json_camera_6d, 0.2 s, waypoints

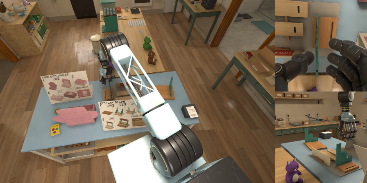R -288 -106 1291, -7 61 79, -98 9 -16, 25, tips 0 -25 176, 30 23 178, 0 23 178, -30 22 178. Camera 1214, 0 -59 -80
{"arm": {"position": [-0.288, -0.106, 1.291], "rotation": [0.172, 0.788, -0.591, -0.982, 0.093, -0.162], "gripper": 0.025, "thumb": [0.000, -0.025, 0.176], "index": [0.030, 0.023, 0.178], "middle": [0.000, 0.023, 0.178], "ring": [-0.030, 0.022, 0.178]}}

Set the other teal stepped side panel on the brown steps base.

{"arm": {"position": [-0.288, -0.102, 1.314], "rotation": [0.172, 0.788, -0.592, -0.982, 0.093, -0.162], "gripper": 0.017, "thumb": [0.000, -0.022, 0.175], "index": [0.030, 0.019, 0.178], "middle": [0.000, 0.019, 0.178], "ring": [-0.030, 0.019, 0.178]}}
